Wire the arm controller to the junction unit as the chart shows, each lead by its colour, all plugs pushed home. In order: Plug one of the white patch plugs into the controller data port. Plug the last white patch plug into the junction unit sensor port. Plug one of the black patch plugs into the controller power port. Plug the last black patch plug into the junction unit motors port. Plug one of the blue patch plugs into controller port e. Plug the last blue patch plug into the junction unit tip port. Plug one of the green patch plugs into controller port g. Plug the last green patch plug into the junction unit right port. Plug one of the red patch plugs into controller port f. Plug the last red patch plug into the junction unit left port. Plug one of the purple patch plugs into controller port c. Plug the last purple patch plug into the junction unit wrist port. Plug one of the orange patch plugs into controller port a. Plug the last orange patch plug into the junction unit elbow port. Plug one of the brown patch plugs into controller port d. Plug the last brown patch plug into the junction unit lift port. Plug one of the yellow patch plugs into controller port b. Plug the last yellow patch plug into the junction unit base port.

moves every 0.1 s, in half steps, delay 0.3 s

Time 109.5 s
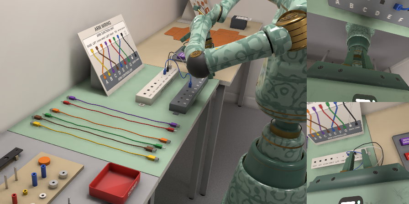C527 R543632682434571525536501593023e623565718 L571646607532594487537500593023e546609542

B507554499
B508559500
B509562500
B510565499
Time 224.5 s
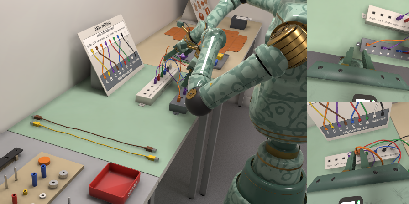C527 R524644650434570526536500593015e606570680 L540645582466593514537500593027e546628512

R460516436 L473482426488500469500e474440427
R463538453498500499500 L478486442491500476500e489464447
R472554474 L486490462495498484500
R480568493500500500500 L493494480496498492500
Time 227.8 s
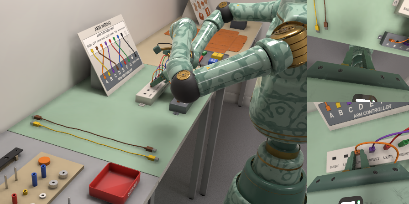C527 R511670630434571526536500593015e585589661 L530639556500600499536501593027e530605487

hold
R500500500498500499515
R500500500498502499512
hold
hold
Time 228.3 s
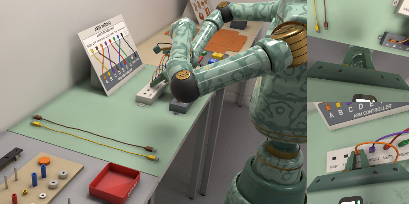C527 R511670630434571526536500593015e585589661 L531639556500600499536501593027e530605487

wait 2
R503494500
R510484497
R516472495
R521454498
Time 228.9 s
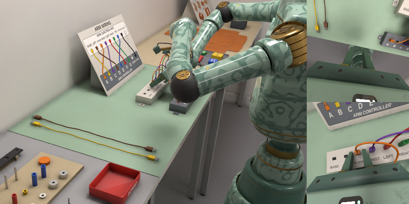C527 R511670630435571526537500593027e585589661 L531639556500600499536501593027e530605487

R525436506
R526422519 L504500501
R525414531 L508502503500500497500
R531412542 L522506514496500492500
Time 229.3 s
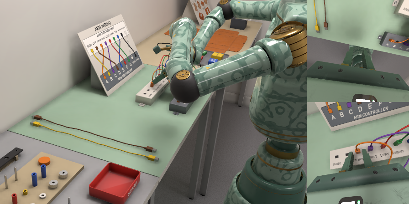C527 R514664629435571526537500593027e587585664 L531639556500600499536501593027e530605487

R537414552500500500500e560438547 L539510524493500485500
R538428550e560448539 L560514537492500477500
R535444543 L577520547491500471500
R526466529 L577520544490500470500
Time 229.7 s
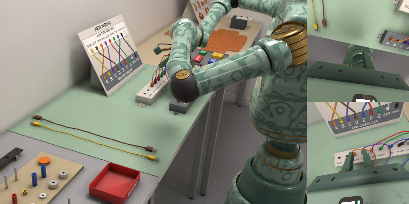C527 R521643637435571526537500593027e599569676 L534641558505600497536501593027e530604490

R514484515 L566516538492500474500
R505492506 L544510527493500482500
L528506516495500489500
L512502507
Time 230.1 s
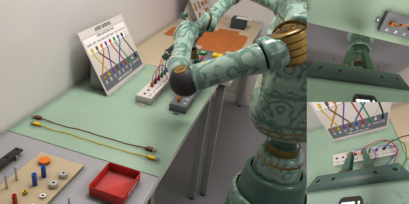C527 R527633645434571525537501593027e607564680 L548644567523597490536501593027e530606500

L504500501
hold
hold
hold
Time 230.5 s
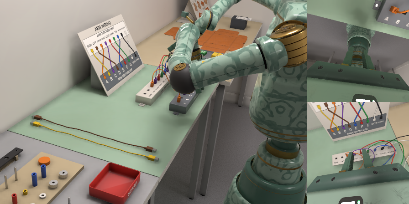C527 R528632646435571526537500593027e608564681 L555646571532594487536501593027e531607506

B501504500
B502514500
B504525500
B506534500
B508543501
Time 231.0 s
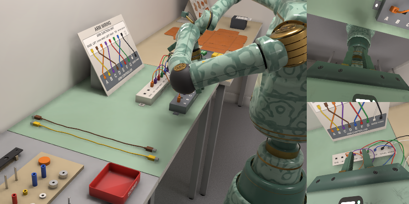C527 R527632646435571525537500593027e608564680 L555646571532594487536501593027e531607506

B509551501
L500500497 B510557500
R500498497 B511562500
B511563500
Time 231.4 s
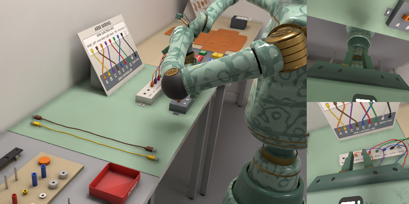C527 R519632632435571525537500593027e600564667 L547646558532594487536501593027e523607493

B511562501
B511561501
B510557500
B509550500
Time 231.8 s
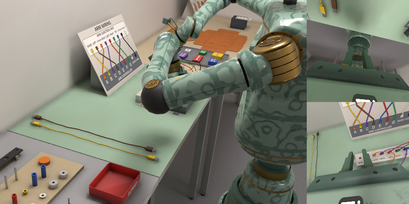C527 R505632609435571526537500593027e586564644 L533646534532594487536500593027e509607469

B508543501
B506533500
B504523500
L503498502500500500500 B502512500
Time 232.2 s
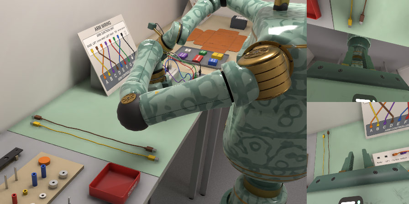C527 R491632587435571526536500593027e572564622 L519646512532594487536500593027e496607448

hold
hold
hold
hold
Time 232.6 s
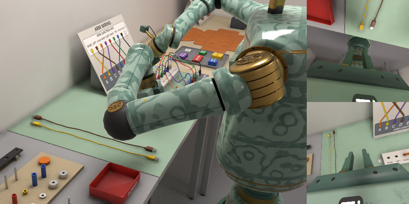C527 R486632577435571526536500593027e567564613 L513646502532594488536500593027e490607438

hold
hold
R502500501497502500500 L502500501
R500498503485516507500 L498508506498500496500
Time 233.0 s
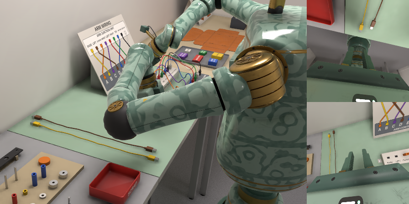C527 R486632578435571525536500593027e567564613 L514646503532594488536500593027e490607438

R500498507471532513500 L495522514495502489500
R499500514454550519500 L493540527493502480500
R499500519441562523500 L490556537488502472500
R500498520438566524500 L485564544488502466500
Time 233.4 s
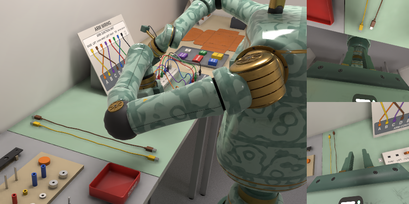C527 R486632578434571525544509589027e568566614 L513648504534593486536500593027e491608440

R501498518439566525500 L486568547488504466500
R500498517439566525500 L489558539488504472500
R499498519439566525500e515520506 L492544529493502480500
R499500514446558523500e511510505 L495524516498500489500
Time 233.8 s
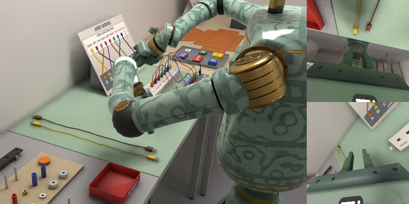C527 R486632582435571525571546554027e571570616 L511658511552583478538500592027e495612451

R502500511457546518500e511510505 L498510506500500497500
R501498506475526511500e508508503 L499502502500500500500
R500496500492508504500
R501498498
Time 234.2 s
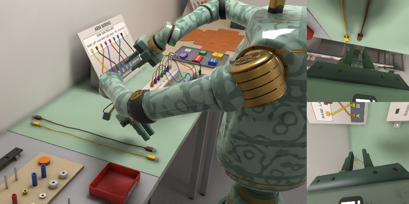C527 R485632586434571526570570485027e575575618 L509668517565571472540500592027e503613469

hold
hold
hold
hold
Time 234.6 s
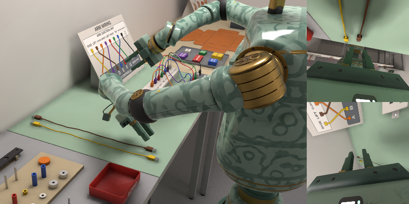C527 R485632587434570526566571475027e575576618 L509668518565571472540500592027e503613469

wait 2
L501510498500498500500
L502522497500496500500
L502534497500494500500
L500542497500494500500
L501538498
